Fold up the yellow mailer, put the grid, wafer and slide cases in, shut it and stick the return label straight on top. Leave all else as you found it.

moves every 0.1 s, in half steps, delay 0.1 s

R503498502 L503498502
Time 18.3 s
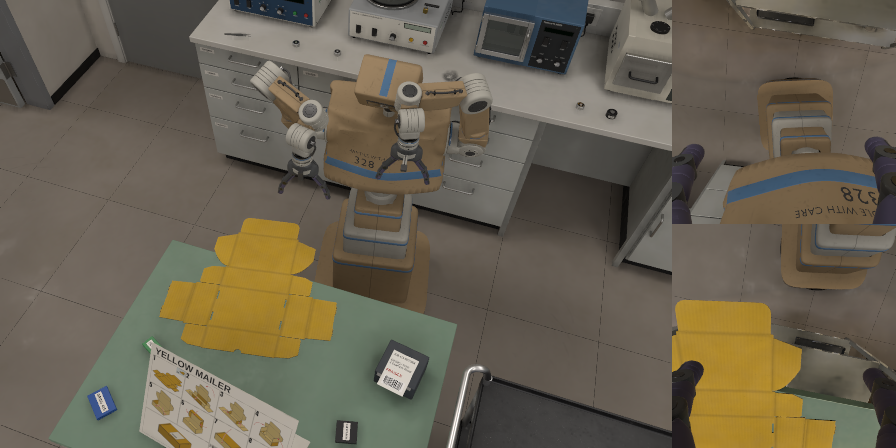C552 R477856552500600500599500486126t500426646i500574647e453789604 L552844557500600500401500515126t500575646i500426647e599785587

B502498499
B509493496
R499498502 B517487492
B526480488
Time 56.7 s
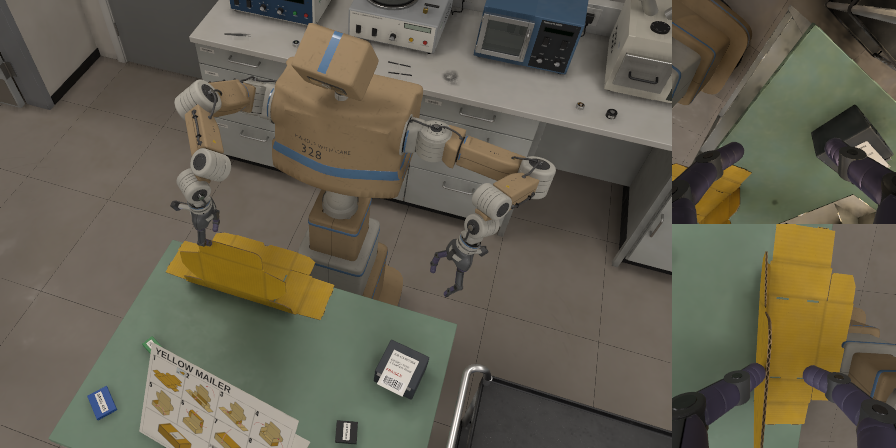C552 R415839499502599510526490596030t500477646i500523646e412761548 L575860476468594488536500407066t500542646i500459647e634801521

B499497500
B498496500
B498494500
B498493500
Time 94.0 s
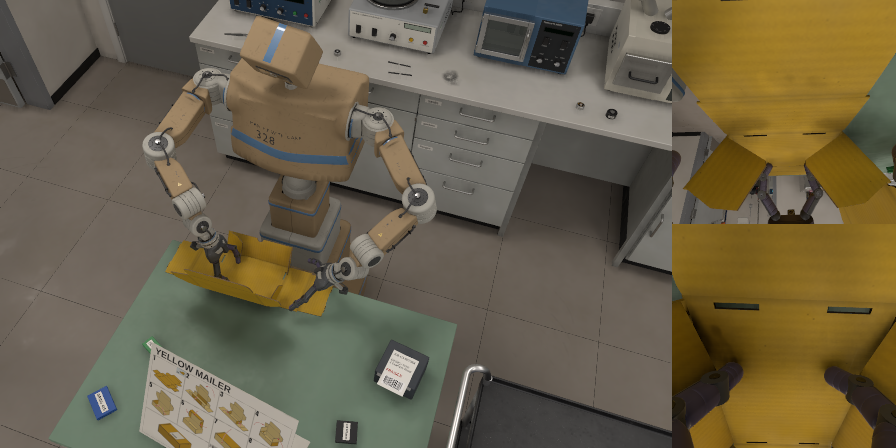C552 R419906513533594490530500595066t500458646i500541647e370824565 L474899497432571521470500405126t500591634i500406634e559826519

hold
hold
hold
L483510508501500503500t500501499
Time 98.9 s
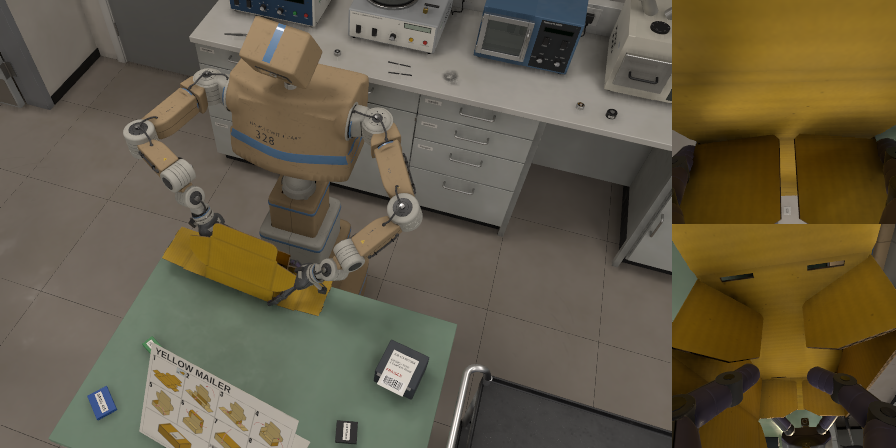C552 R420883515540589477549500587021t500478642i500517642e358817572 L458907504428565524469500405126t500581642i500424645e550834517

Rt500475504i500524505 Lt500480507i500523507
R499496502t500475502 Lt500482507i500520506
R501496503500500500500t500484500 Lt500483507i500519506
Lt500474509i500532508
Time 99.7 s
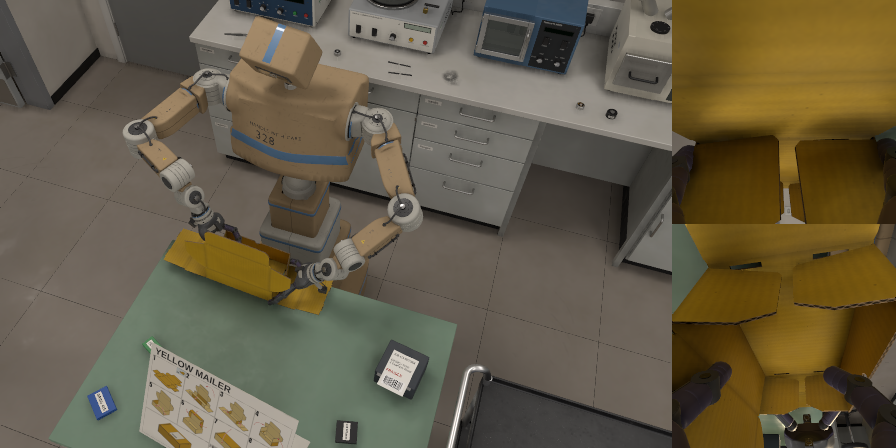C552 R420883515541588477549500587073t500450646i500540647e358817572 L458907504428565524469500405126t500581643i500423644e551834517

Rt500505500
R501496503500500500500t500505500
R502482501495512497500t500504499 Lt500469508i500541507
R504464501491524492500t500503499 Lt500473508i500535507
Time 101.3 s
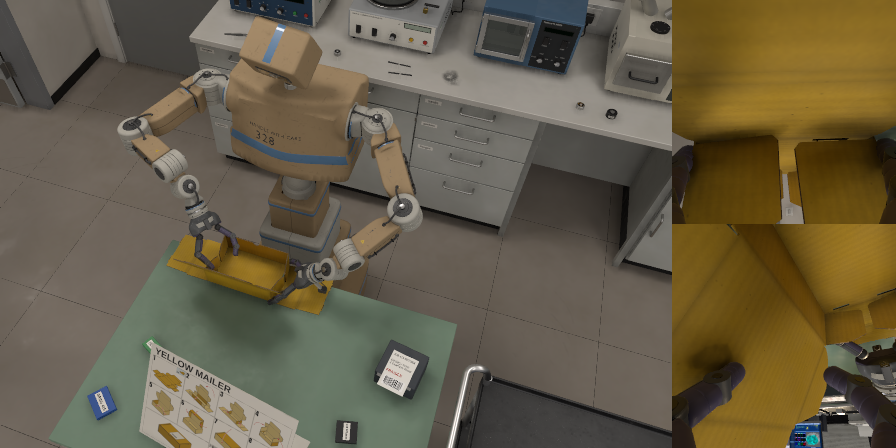C552 R418868497541575447579500561064t500460646i500540647e353817575 L458907504429566524469500405126t500581643i500423644e550834517

R485530454
R488534461
R491532470t500498500 Lt500469505i500543503
R493526478t500501500 Lt500484500i500518500
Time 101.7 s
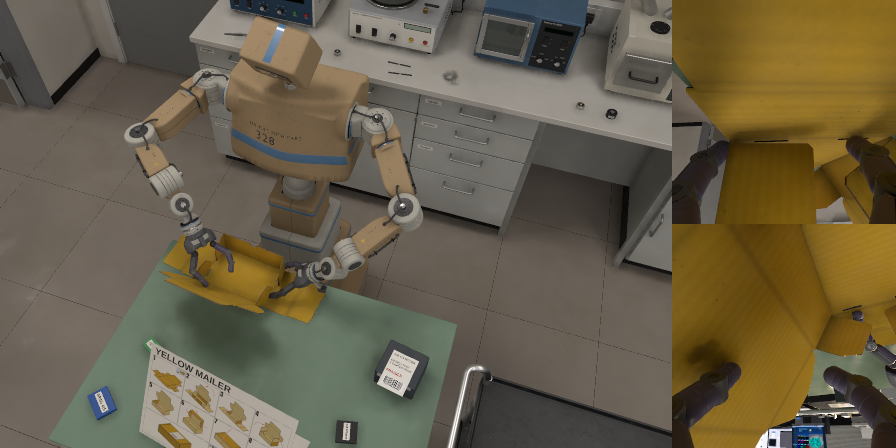C552 R415875487541574447579500561067t500456646i500540647e359821571 L458906505428565524468499405086t500556650i500453652e551834517

R499496504t500502500 Lt500495499i500501500
R510460538 Lt500502498i500492499
R517444564 Lt500503498i500492498
R519450576 Lt500503498i500494497
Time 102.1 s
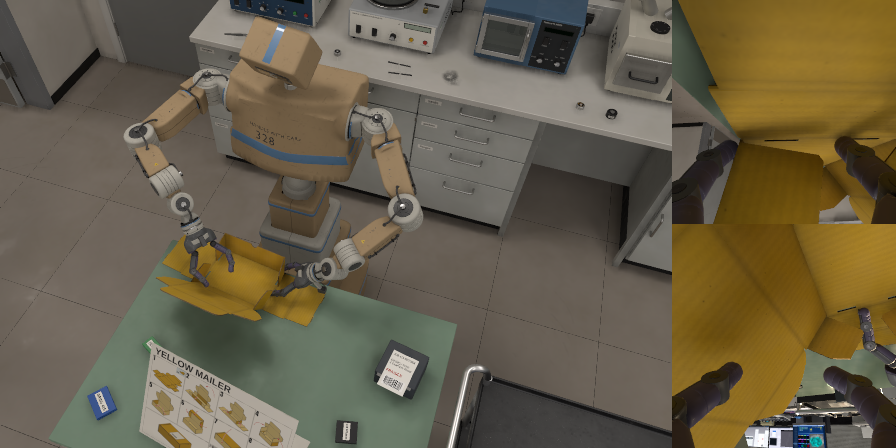C552 R416870492540574446580501560065t500458646i500540647e356819574 L458906505428565524467499406084t500552648i500451651e551834517

R507466587e458482534 Lt500521497i500479496
R490482597e452490543 Lt500523497i500479497
R486494570 Lt500523496
Lt500513496
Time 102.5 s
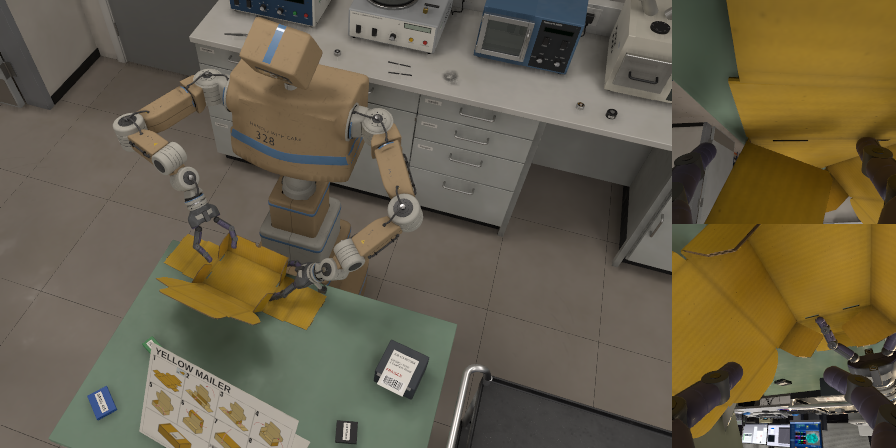C552 R416866508540574446580501560065t500458646i500540647e347817581 L458907505428565524468500405126t500574645i500430648e550834517

R500500507 Lt500502500
Lt500497501
Lt500494502
R497496512
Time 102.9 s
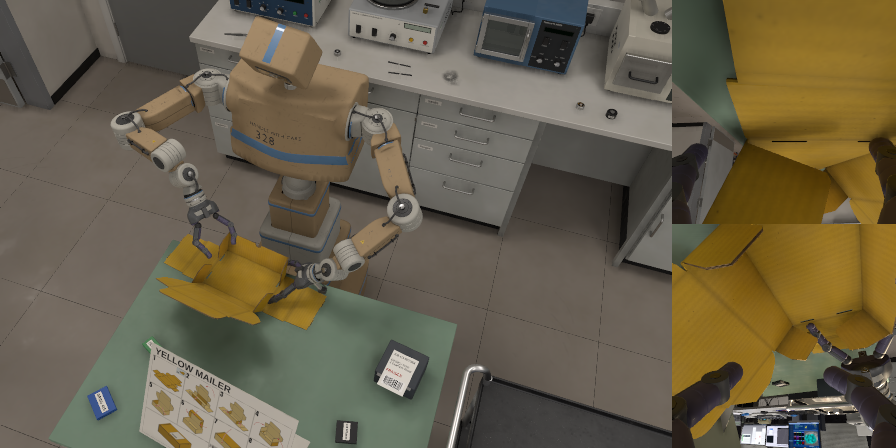C552 R416866508540574447580500561065t500458646i500540647e347818581 L458907505428565524468500405126t500576645i500429647e550834517

R486496546 Lt500497501
R475498577501502496500
R465504580504510486500
R464512565508518477500
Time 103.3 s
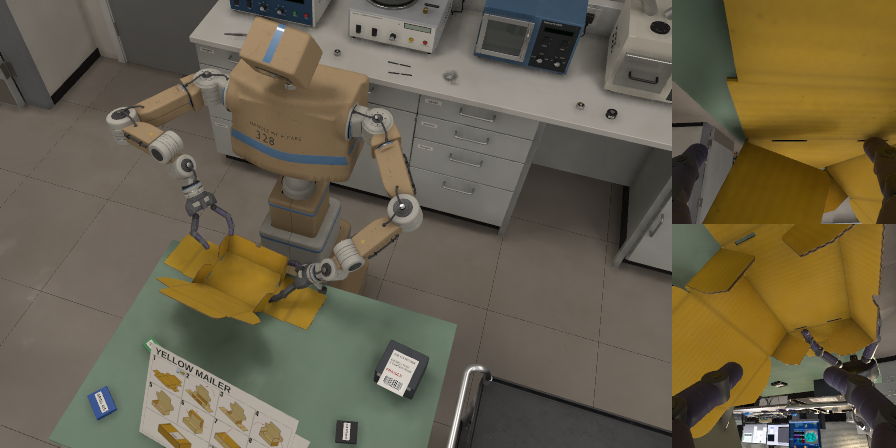C552 R411866520542573446581497558065t500458646i500540647e340819591 L458907505428565524468500405126t500573646i500429647e550834517

R464518553510522471500
R469522546510522468500
R471526543510522468500
R473530537511520469500
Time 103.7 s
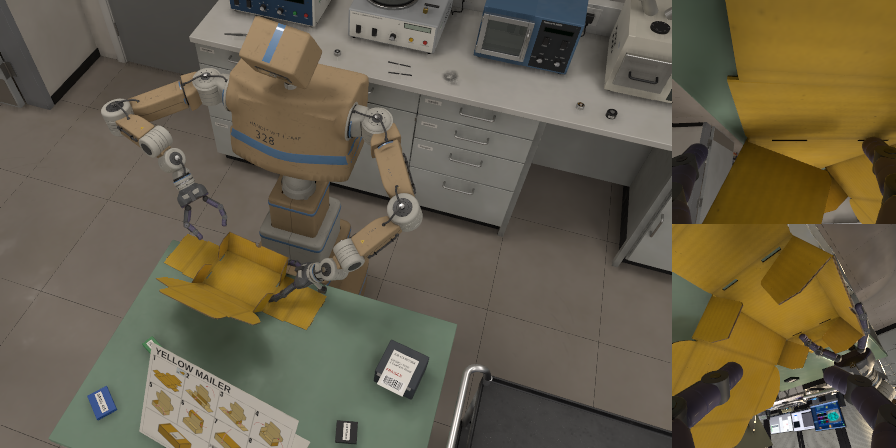C552 R404871530548567443587475543065t500458646i500540647e332826607 L458907505428565524468500405126t500572646i500429647e550834517

R476534532511520469500
R477536528511520469500
R477538528512518467500
R477540528512518467500
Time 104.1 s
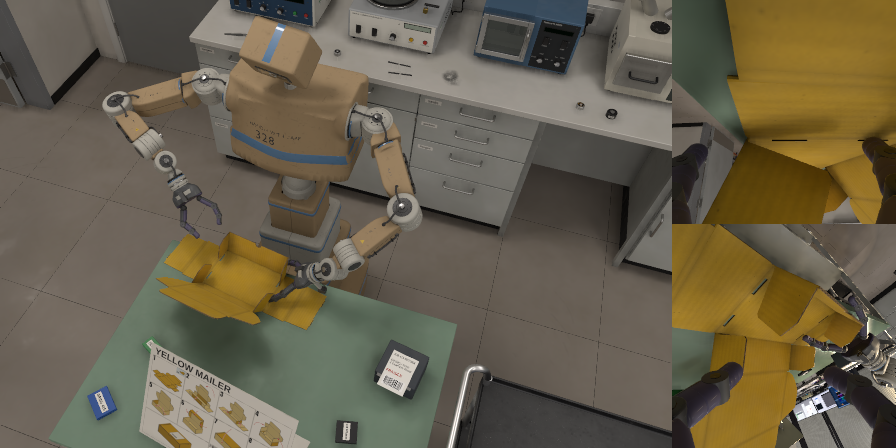C552 R400878535553561442584456530065t500458646i500540647e329830618 L458907505428565524468500405126t500572646i500429647e550834517

R477536530512518467500
R474536535512518467500
R470534540514516468500
R468534544514516468500
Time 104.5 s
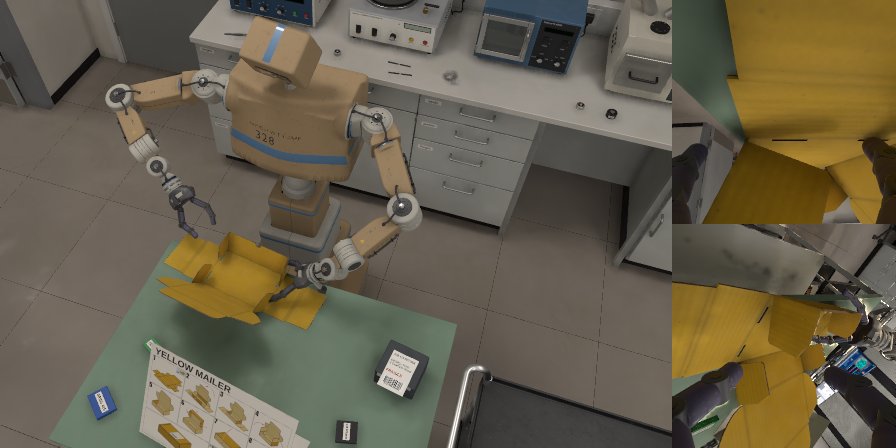C552 R395886541559554440574435515065t500458646i500540647e329832630 L458907505428565524468500405126t500573646i500429647e550834517

R467532543514516468500
R461534544515514467500
R459536543515514467500
R456540540517514468500
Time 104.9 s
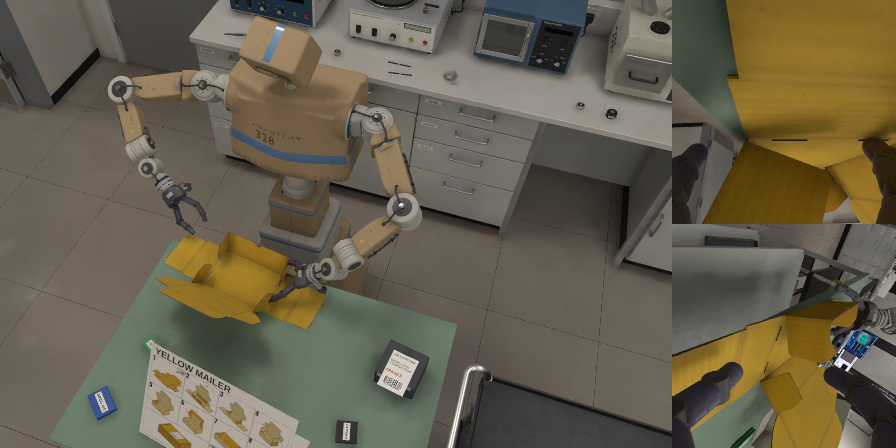C552 R386894551565545438556417498065t500458646i500540647e329831641 L458907505428566524468500405126t500573646i500429647e550834517

R457546536517512468500
R455552528518512466500
R456560519518510466500
R455566513518510466500
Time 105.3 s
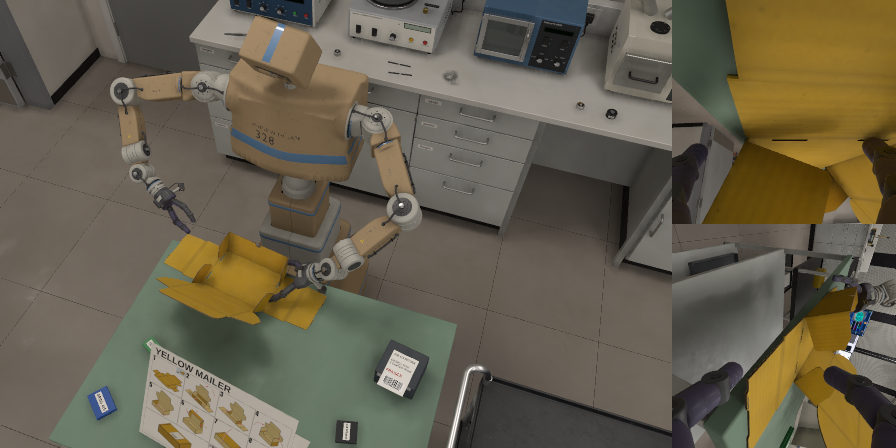C552 R377904557569537438534407483065t500458646i500540647e330835642 L458907505428566524468500405126t500573646i500429647e550834517

R455572506520510467500
R461568505517510471500
R477540502511506483500
hold
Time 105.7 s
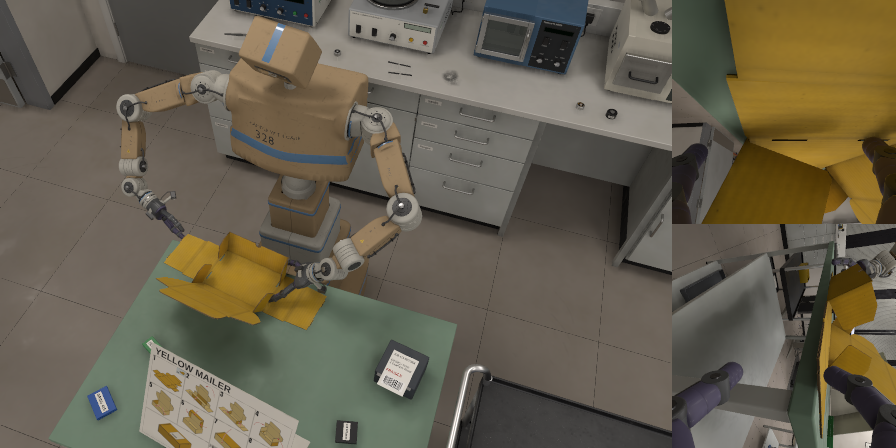C552 R369917558573529438514405471065t500458646i500540647e333847637 L457907505429566524468500405126t500573646i500429647e550834517

R502498501
hold
R500492500501500503500 L506494502t500493500i500506499
R492474494501502513500 L517478497t500488500i500511499
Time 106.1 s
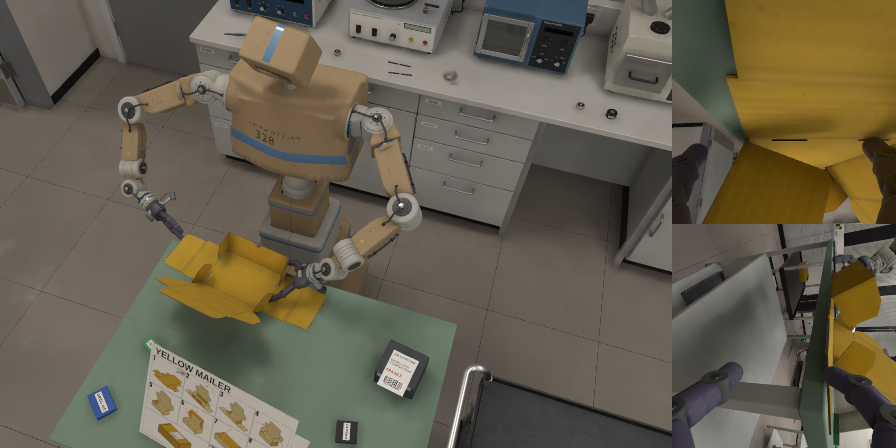C552 R368917558572530438514405471065t500458646i500540647e333847637 L458907505429566524468500405124t500571646i500430647e550834517

R484454492502504523500e479440513 L530460491t500488500i500511499
R483444489503506528500 L536452486t500491500i500511500
R487446487503506528500 L535458480502496497500t500494500i500512500
R490452483503504528500 L528474466505486489500t500495500i500513500
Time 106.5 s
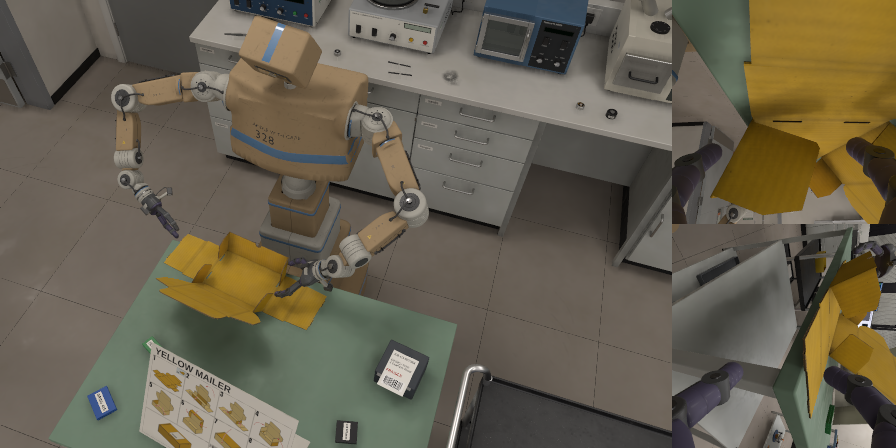C552 R365908555564543436529410468065t500458646i500540647e330834641 L464899502429566524469500405096t500557646i500445647e556829518

R492454480504502529500 L523486451507476483500t500495500i500512500
R494458477504502529500 L517494446509470480500t500494500i500505500
R497460472504502529500 L513496448509468480500t500493500i500505500
R502464468506502531500 L508496455506468480500t500492500i500505500
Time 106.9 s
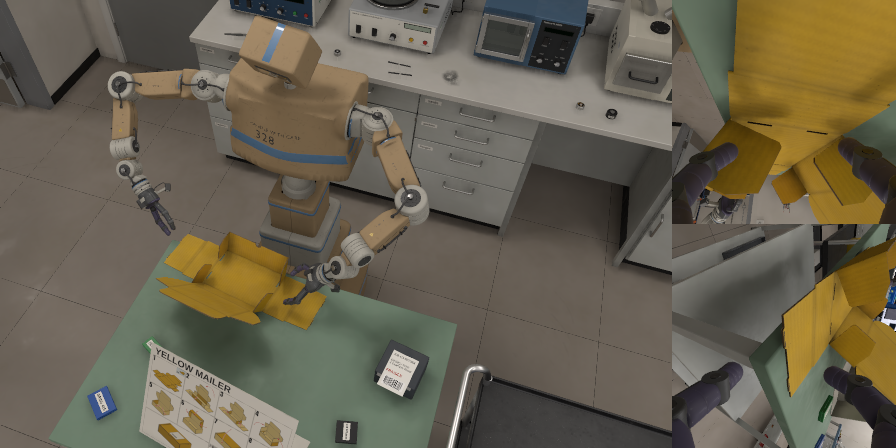C552 R363900550552557436547419465065t500458646i500540647e329828643 L468897491434574514489509401079t500550646i500455647e553825517

R505470465507502529500 L504496462505468482500t500491500
R505474460507500529500 L502496465505466482500t500498500i500509500
R506478458507500529500 L500498471504466483500t500486499i500527495
R508482455507500529500 L498496474504466483500t500500499i500501500
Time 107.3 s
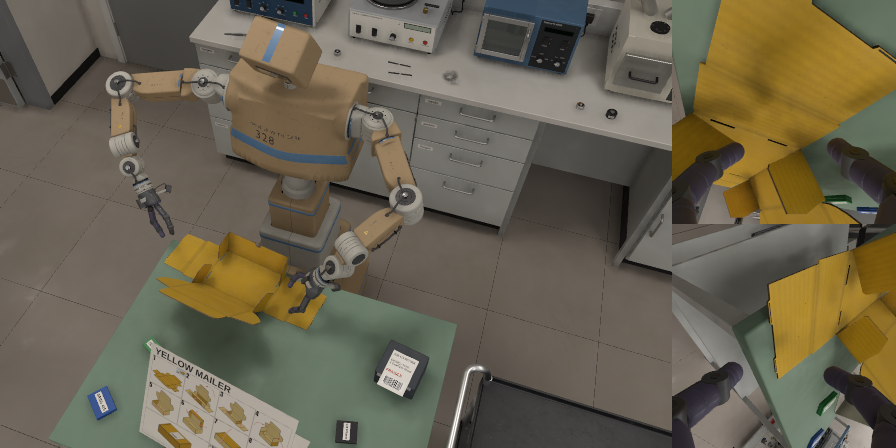C552 R363896542538570439562432461065t500458646i500540647e328828637 L468897483442582503513513402059t500542646i500466646e550823515

R508484455507500529500 L497496476503466485500t500499500i500493501
R507488454509500530500 L495494475503466485500i500485502
R507488454509500530500 L496494473502464487500
R508490455510500528500 L496492471502464487500
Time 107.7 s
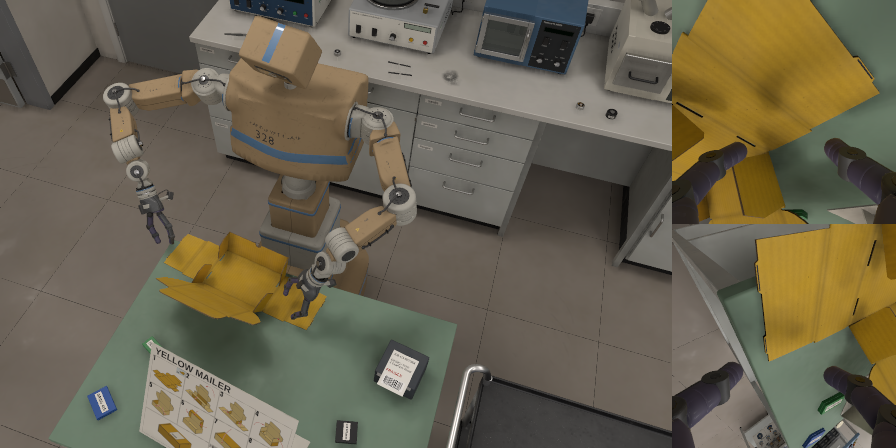C552 R363894534525578443573446458065t500458646i500541647e328829627 L467897478450587493535513407064t500541646i500461647e546822515

R509494458510500528500 L497492472501464488500
R509496458510500528500 L497492472499464490500
R512498457512498529500 L499494473498462489500
R515500460513498528500 L499494473497462491500
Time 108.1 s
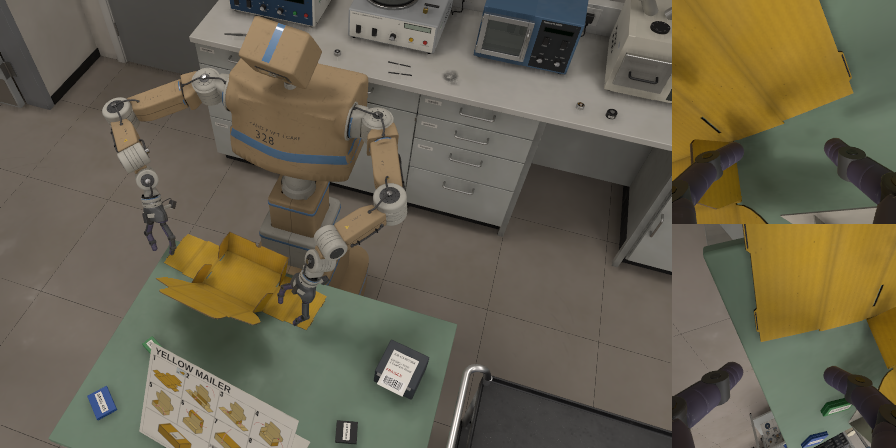C552 R364894524508586450583466455065t500458646i500541647e333829606 L466896470462591481561509422065t500541646i500459647e537820513

R518502462513498528500e545480405 L498494474497462491500
R519502465513500528500e554474406 L498496477496464492500
R519504465514500529500e559468409 L496496481494464494500
R523506465515498527500e570466410 L496498485494462494500
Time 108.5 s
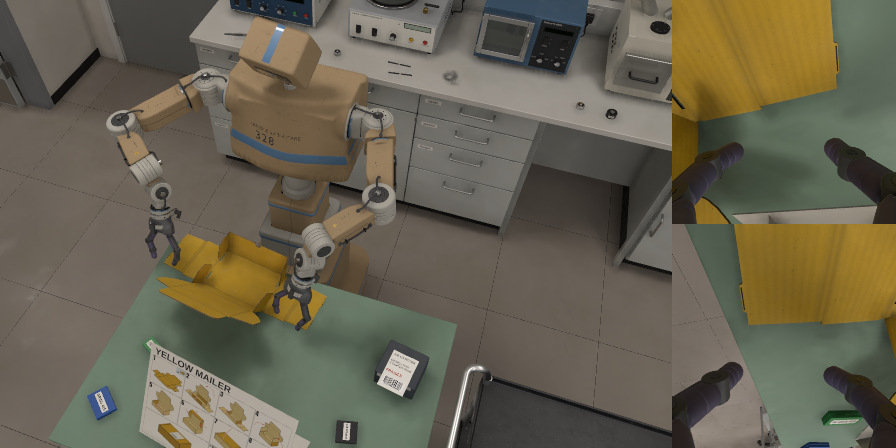C552 R367895517494590457587484454065t500458646i500541647e339826592 L466896465472592471578504438065t500541646i500459647e531820513

R521506468513498523500e572468421 L496500488494464494500
R515502481507500514500 L499500494495480497500
R505498496503500507500
hold
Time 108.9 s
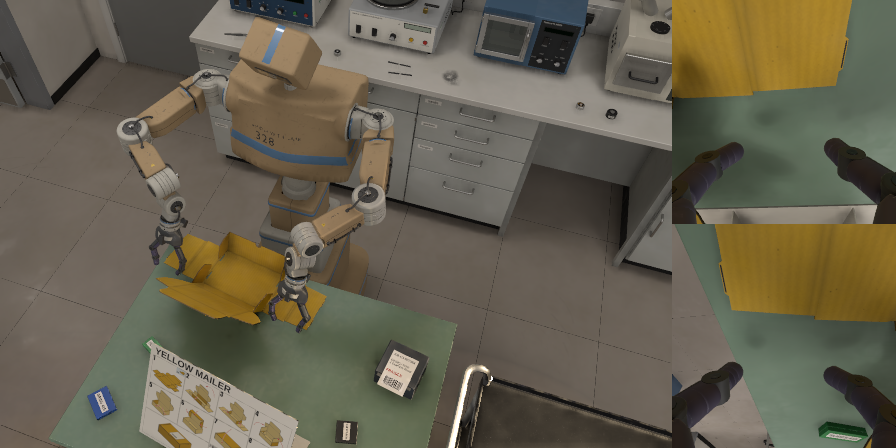C552 R370897511482591464589500454065t500458646i500541647e351820577 L465897462481591464589500454065t500541646i500459647e524820514

L499496504
R502504504 L501502503
R504522505e505506496 L501522506
R504538508e505508496 L504540508
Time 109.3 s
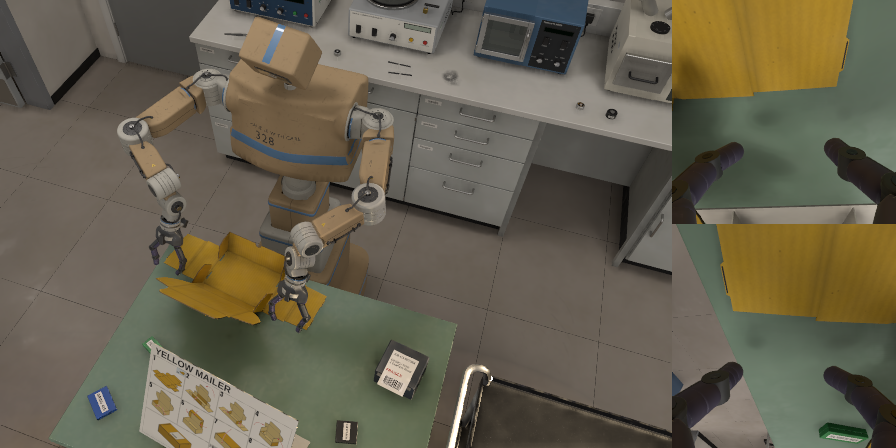C552 R370899511482591464589500455065t500458646i500541647e352821577 L465898462481591464589500454065t500541646i500459647e524821514

R504538508 L504538508
R503530507 L504530505
R502520504 L502520504e487508501
R501516506 L504516505
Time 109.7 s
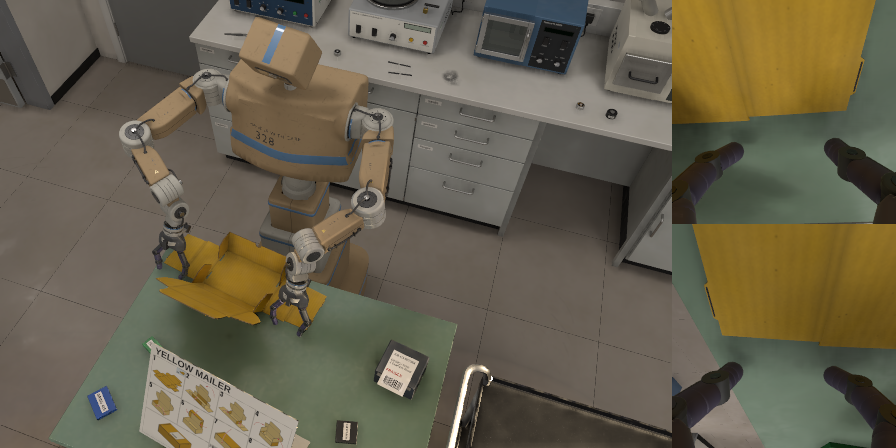C552 R370906512482592464589500455065t500458646i500541647e352823577 L466906463481591464589500454065t500541646i500459647e524825514

R505508511 L507506512
R509502518 L511502519500498500500
R514502519500496500500 L519500529500496500500
R515502513500492500500 L525500534500494500500
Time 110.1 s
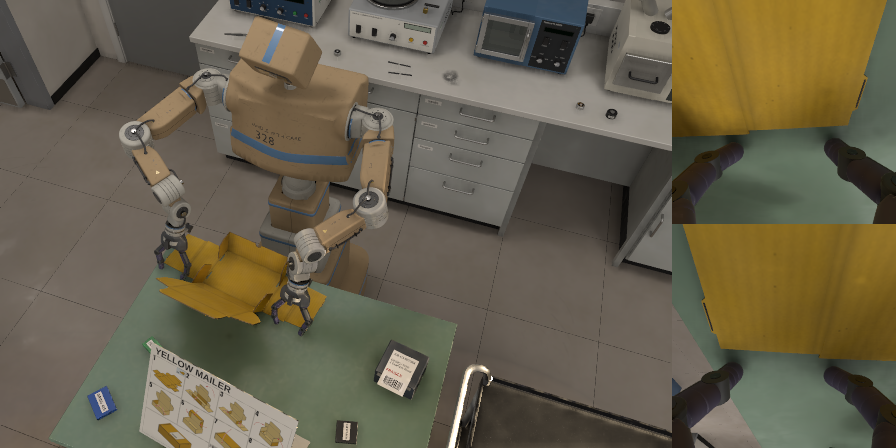C552 R371906514482591463589499455065t500458646i500540646e351824578 L467906466481591463589500455065t500541646i500459646e527825514

R516502506502490501500 L530500537501492498500
R516502501502490501500i500501501 L530500537501490498500t500501500
R514502500502488501500 L529502536501490498500
R514502500501488498500i500504501 L527502535501490498500i500501500
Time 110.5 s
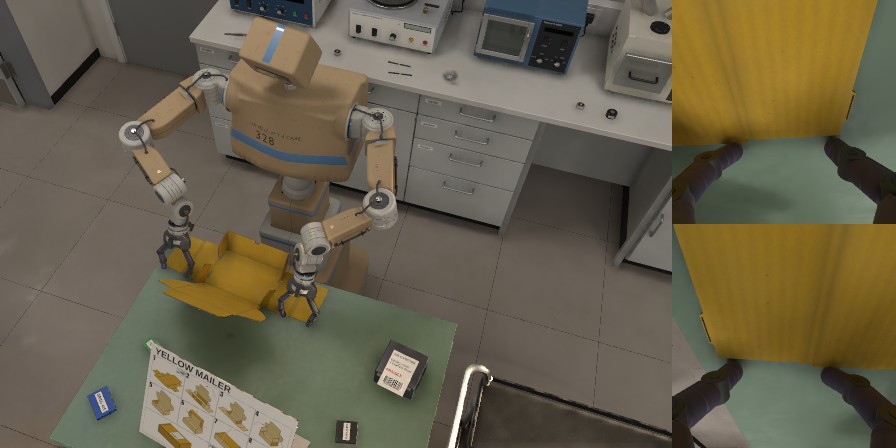C552 R374906514484591462592500461062t500458646i500537646e351824578 L473906473483591462592500461067t500542646i500458647e534826514

R512502501501488498500i500506501 L526500532501488498500
R510502499502490501500i500507501 L523500527501490498500
R510502499i500507501 L517500521501494498500
R508502498 L511500512
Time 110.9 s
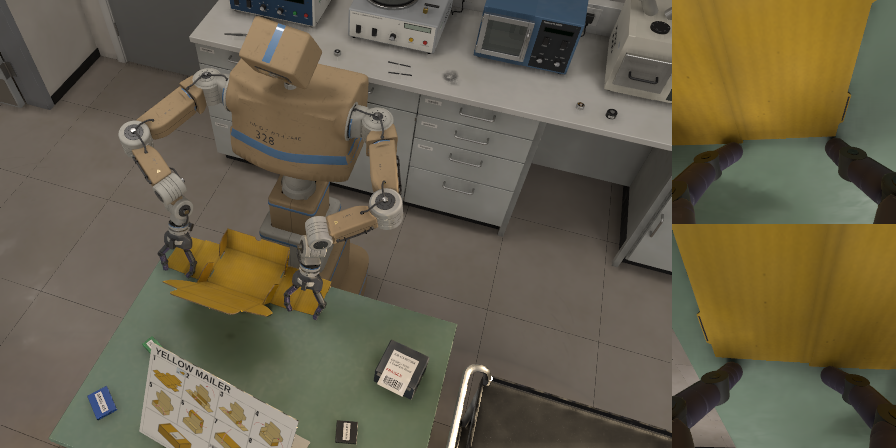C552 R376906513487591461594500467063t500458646i500538646e351824578 L477906478486591461595500467067t500542646i500458646e537826514

R501498491i500508501 L503496499t500499500
R495490487 L497488491i500502501
R495478489i500507500 L495476489
R498462496i500500499 L498462496i500501500
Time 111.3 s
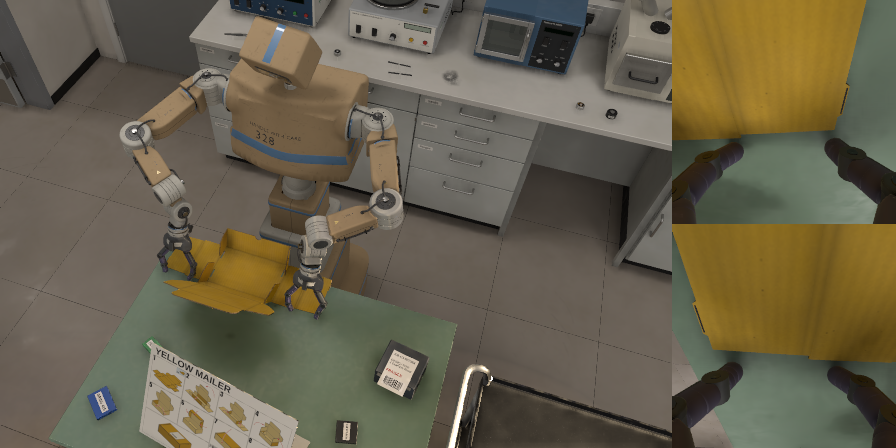C552 R375905511487591462595500467070t500458646i500545647e352823577 L477905476487591462595500468065t500541646i500460647e536825514

R504444508i500497499 L503444509i500499500
R506438516i500496500 L507436514e504456498
R505456511i500497500 L505456511e501464498
hold
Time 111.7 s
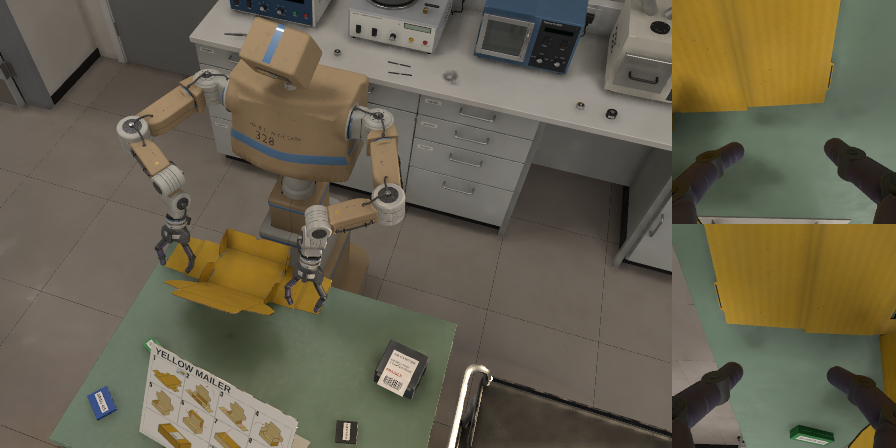C552 R376895513487591461595500467067t500458646i500542647e351818578 L478894478486591461595500467065t500541646i500459647e537818513

R502496501
Ri500499500
R505494503500496500500 L501498506500502500500t500507500i500493500
R516480506504484501500e506476494 L499498509502512501500t500519500i500481500
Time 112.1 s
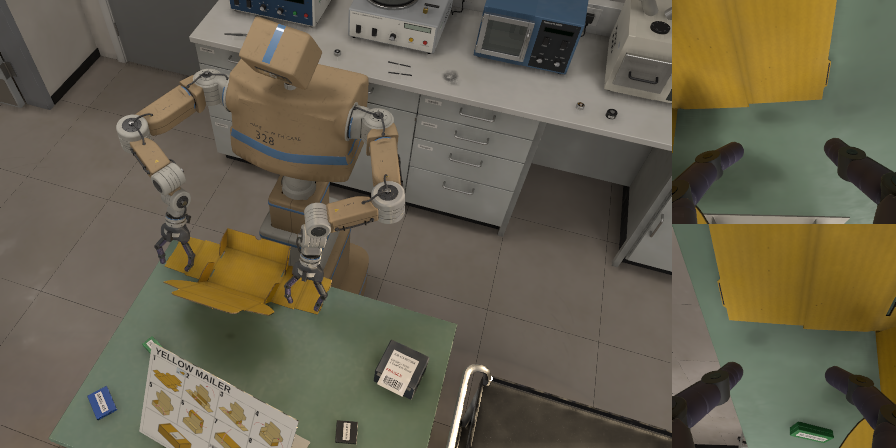C552 R376894512487591462595500468066t500458646i500541647e351817577 L477895478487591462594500467068t500542646i500458647e537818513

R527468506508472503500e513458492 L498498513504522501500t500521500i500479500
R533460505509464504500e512460493 L498498513506528502500
R534464506509464501500e512472493 L497500515505528503500i500493499
R534464506509464501500 L497500515505528503500
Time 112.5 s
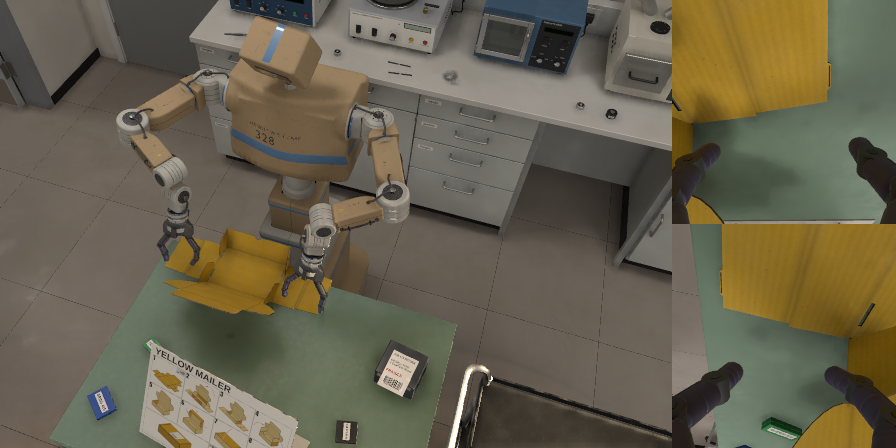C552 R382888513494593465599503490066t500458646i500541647e353810577 L477895480479592468587502451108t500563646i500438647e541818514

R534466506509462501500 L497500515505528503500
R533468505507462500500 L497498515502528504500
R533472505507464500500 L497500515502528504500
R533476505507464500500e516474494 L497500515502528504500
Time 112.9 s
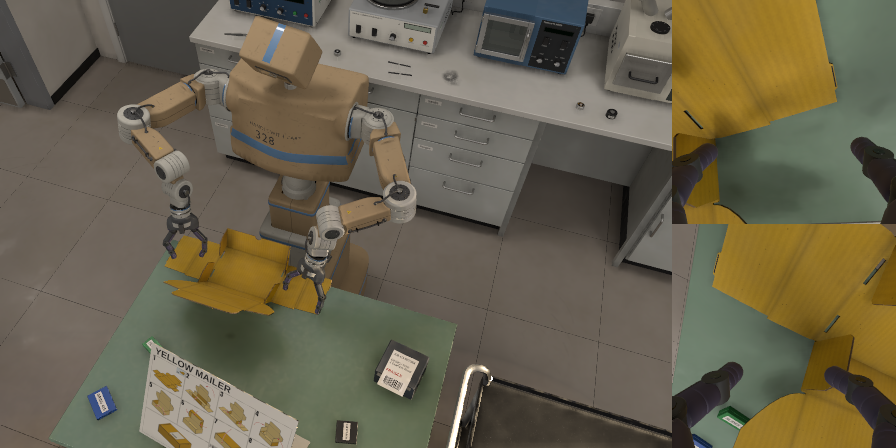C552 R389882514502595469598504517066t500458646i500541647e355805576 L475895483472593475575505435109t500563646i500437647e546819514

R533478505506462499500e519470493 L497500515504528505500
R533480505503462499500e516478494 L497500515503530507500
R534482506503462499500e514488493 L496500514500530507500
R533488508504464498500e516494491 L497500515500528507500
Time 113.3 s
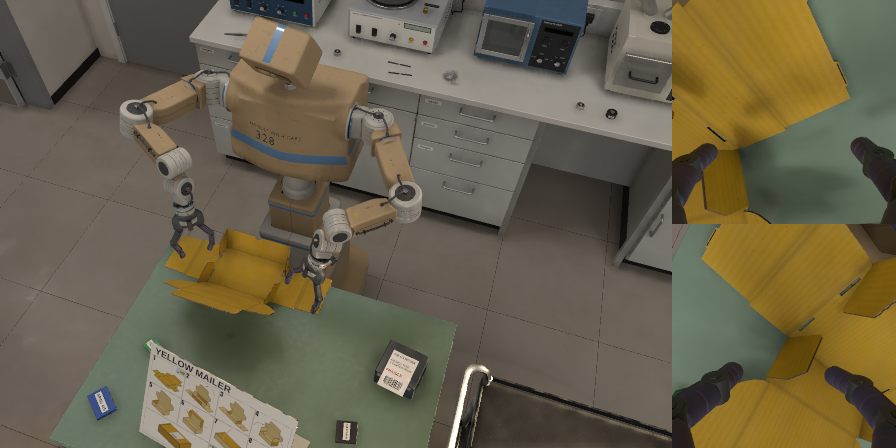C552 R395879514509596473592503540066t500458646i500541647e357801575 L475896485465592482562509422109t500563646i500437647e549819515

R532492507504464498500 L497500515500528507500
R533496505502462497500 L497500515500526507500
R533498505501462496500 L496500514500526507500
R532502507499464497500 L494500516500528507500
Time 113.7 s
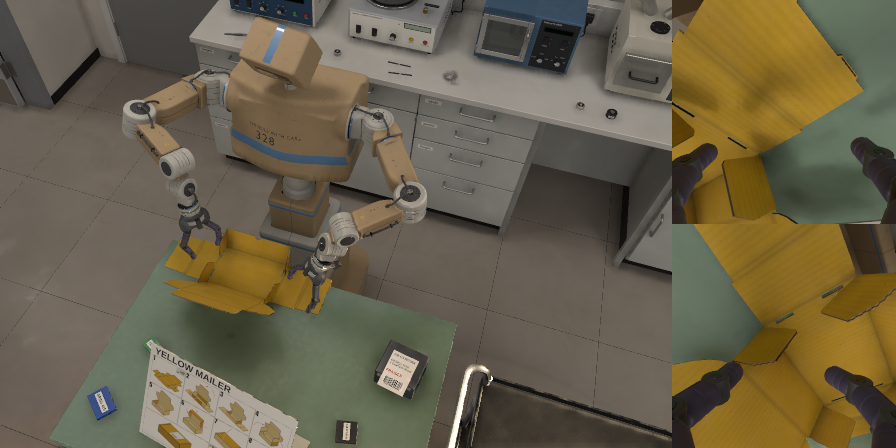C552 R403878515518596479575500566066t500458646i500541647e360800573 L474896488457590491543512410109t500563646i500437647e553821516

R532506507498464496500 L497500515499528509500
R532508507499464494500 L497500515498526511500
R533510505499462494500 L497500515496526509500
R534512506496462495500 L494500516496526509500
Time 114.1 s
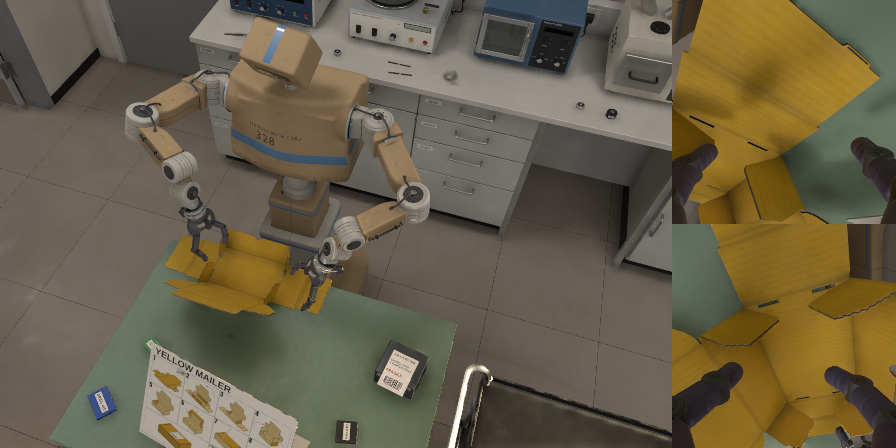C552 R410880516525595484555499583066t500458646i500541647e363801571 L473897491450586499524512404109t500563646i500437647e555823517

R532516507496464495500 L496500514498526511500
R527524506496468495500 L496500514497526512500
R521536505498476496500 L497500515497526512500
R511556505498486496500 L494500516495526511500
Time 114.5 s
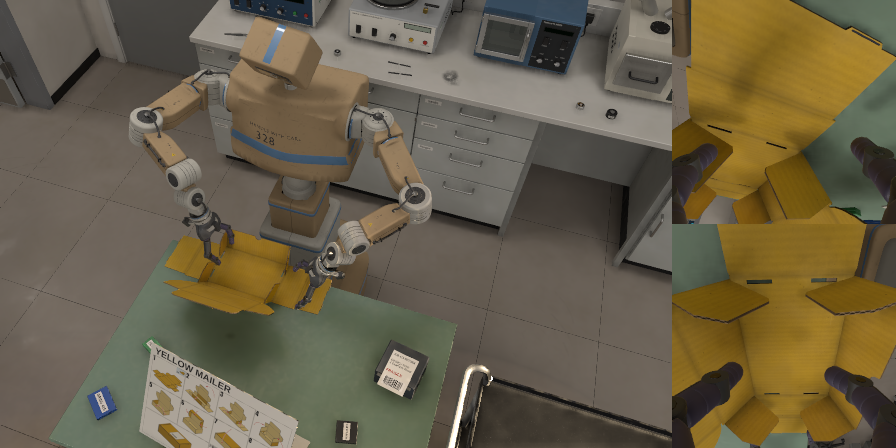C552 R416885516531594488535500594066t500458646i500541647e365805569 L472898494444582507505511401109t500563646i500437647e557824518

R504570505 L494500516495526511500
R498578503 L494502516496526514500
R498574503 L494502516496524514500
R499556504 L497502515494524516500
